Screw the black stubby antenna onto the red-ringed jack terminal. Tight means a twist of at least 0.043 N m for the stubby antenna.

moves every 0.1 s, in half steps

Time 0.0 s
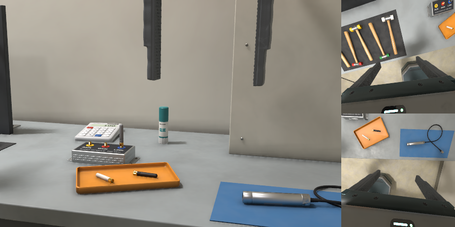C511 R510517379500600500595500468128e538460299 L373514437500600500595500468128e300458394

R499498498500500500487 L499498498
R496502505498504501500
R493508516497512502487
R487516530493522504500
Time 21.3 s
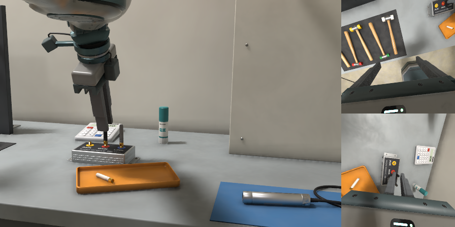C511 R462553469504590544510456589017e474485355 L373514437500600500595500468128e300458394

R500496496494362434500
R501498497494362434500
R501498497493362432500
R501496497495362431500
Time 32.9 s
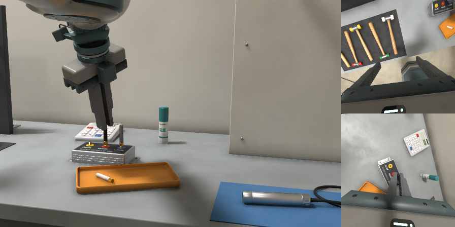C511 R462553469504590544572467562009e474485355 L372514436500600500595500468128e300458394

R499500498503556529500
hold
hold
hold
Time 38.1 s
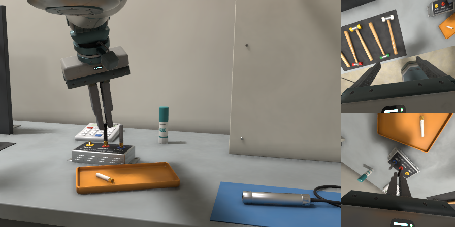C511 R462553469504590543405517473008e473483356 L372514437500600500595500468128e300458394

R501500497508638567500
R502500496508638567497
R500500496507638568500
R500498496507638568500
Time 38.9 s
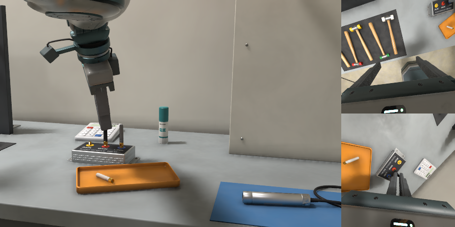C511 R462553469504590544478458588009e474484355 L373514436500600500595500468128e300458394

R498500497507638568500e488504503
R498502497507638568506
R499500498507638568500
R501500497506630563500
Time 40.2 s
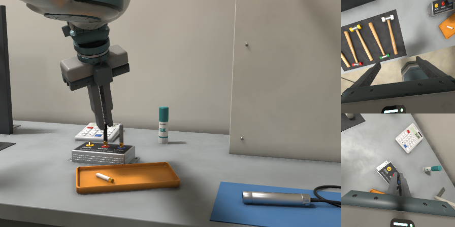C511 R462553469504590544583473548008e474485355 L373514437500600500595500468128e300458394

hold
hold
R501496495501492497500
R501496495499458482500
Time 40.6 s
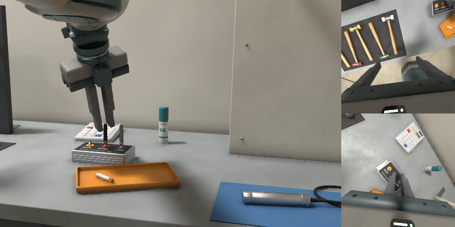C511 R462553469504590543583473549017e473485355 L373514437500600500595500468128e300458394

R501498495497420463500
R501498495497390446500
R501498495496376440500
R501496495495370436500
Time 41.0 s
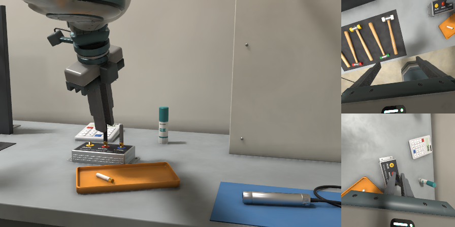C511 R462553469504590544542459581017e474485355 L373514437500600500595500468128e300458394

R501496495495368436500
R500496496495368436500
R501498497495368436500
R501498497495368436500
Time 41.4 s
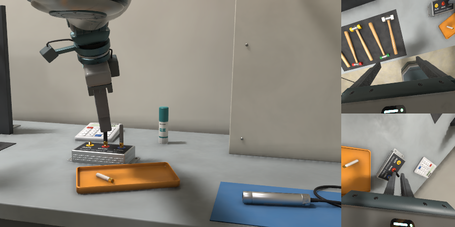C511 R462553469504590544464460584017e474484355 L373514437500600500595500468128e300458394

R501496497495368436500
R501496497495368436500
R500496496495368436500
R500496496495368436500
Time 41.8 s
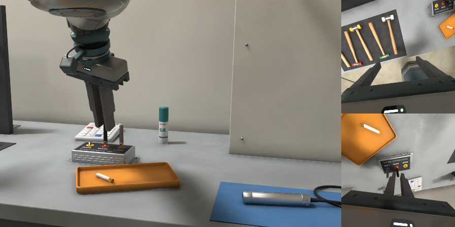C511 R462553469504590544408486536017e474483355 L373514437500600500595500468128e300458394

R500498496496374440500
R500502496500402461500
R500508496507434484500
R501514497511460507500
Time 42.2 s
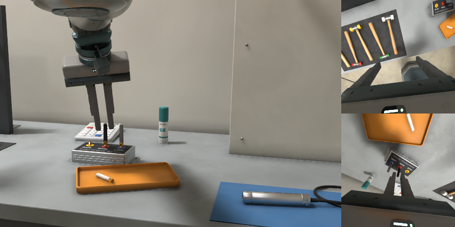C511 R462554469500589545403511480017e476484355 L372514437500600500595500468128e300458394

R501516497515470519500
R501516497516476523500
R499514498515478522500
R499508498
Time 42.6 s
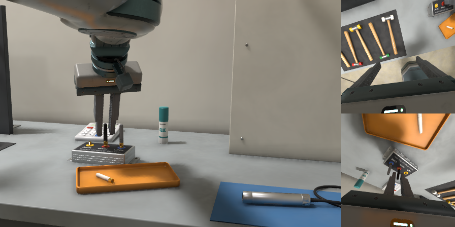C511 R462557470484585550406503466017e484489351 L373514437500600500595500468128e300458394

R499504498506492510500
R498498497
R500498496501498502483
hold
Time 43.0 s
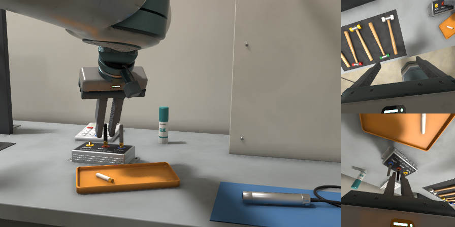C511 R461557470479583552407500462017e485491350 L373514437500600500595500468128e300458394

hold
hold
R500498496500504500500
R501498495500516500500
R501498495500532500500
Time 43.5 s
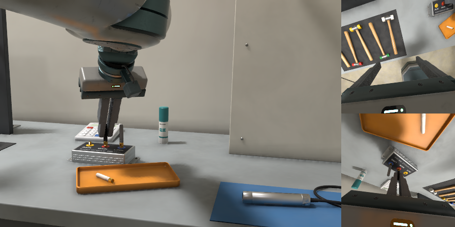C511 R461557470480583552407500464007e486491350 L373514437500600500595500468128e300458394

R502498496500544500500
R502498496500550500500
R502498496501552502500
R501498495501552502500
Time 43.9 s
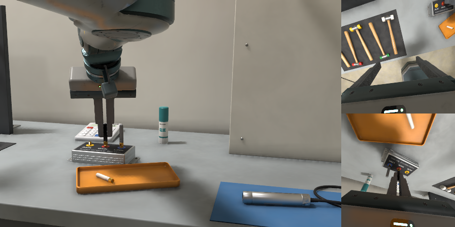C511 R462557470494583556401501488008e486488350 L372514437500600500595500468128e300458394

R501498495501554502500
R501498495500554500500
R502498496500554500500
R502498496500554500500
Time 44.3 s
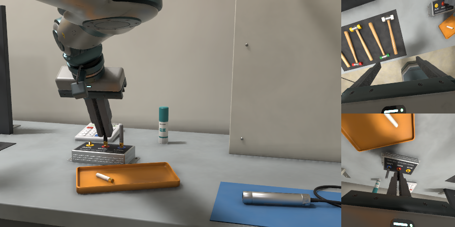C511 R462557470510583555401501517008e482486352 L373514437500600500595500468128e300458394

R502498496501554502500
R502498496501554502500
R501498495501552502500
R501498495500550500500
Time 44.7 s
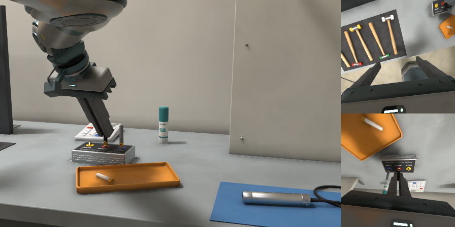C511 R462557470525583550411500545008e472486356 L373514437500600500595500468128e300458394

R501498495500536500500
hold
hold
R501498495501504502500
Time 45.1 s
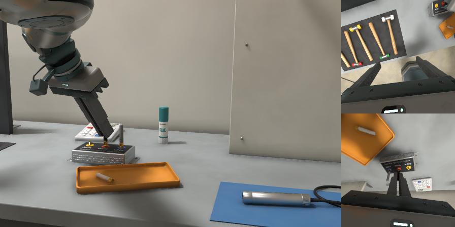C511 R462557470533583546418500558008e464486358 L372514437500600500595500468128e300458394

hold
hold
hold
R500496496
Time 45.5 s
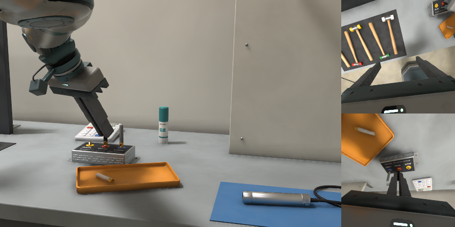C511 R462557470533583545419500559008e464486358 L372514437500600500595500468128e300458394

R500492496
hold
hold
R500490496
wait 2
R500490496500500500511
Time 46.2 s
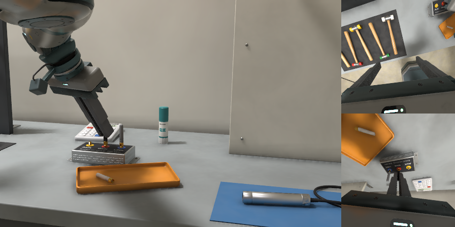C511 R462557470533583545419500559012e464486358 L373514437500600500595500468128e300458394

hold
hold
hold
R502492496499498498500
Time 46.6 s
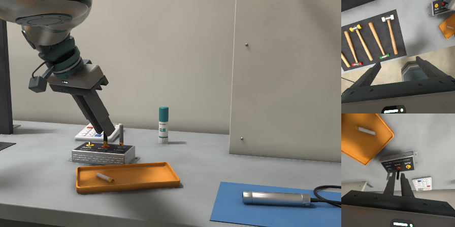C511 R462556470533583545419500559019e464486358 L372514437500600500595500468128e300458394

R501472495497492495500
R500444493495484491500
R500416488490474487500
R499404475488468484540
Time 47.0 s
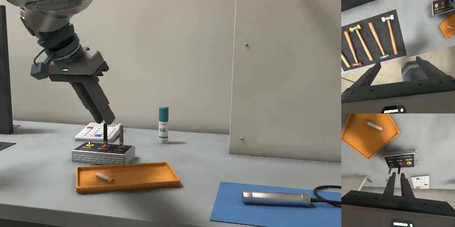C511 R462548469533583545414506551023e466481358 L373514437500600500595500468128e300458394

R496410454487466482540
R497428439488468484531
R497452435489474485500
R499472445492482491500e543470487
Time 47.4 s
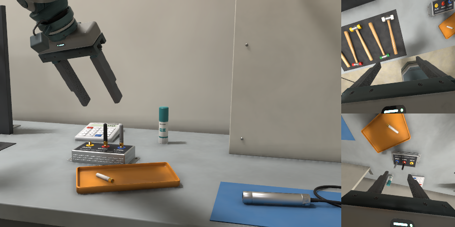C511 R462537461533582546408517535070e477472355 L373514436500600500595500468128e300458394

R499486466494490494500e520482491
hold
hold
hold
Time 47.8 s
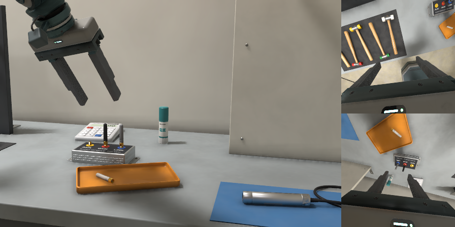C511 R461536458533583546407519532070e481469353 L372514437500600500595500468128e300458394

hold
hold
R500498496
hold
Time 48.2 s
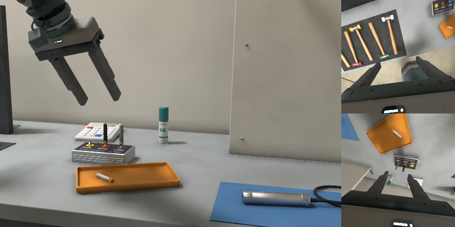C511 R461536458533583545407519532070e481469353 L373514437500600500595500468128e300458394

hold
hold
hold
hold
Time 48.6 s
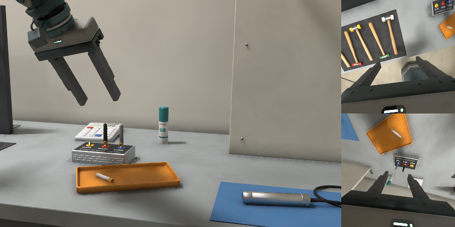C511 R461536458533583545407519532070e481469353 L373514437500600500595500468128e300458394

done
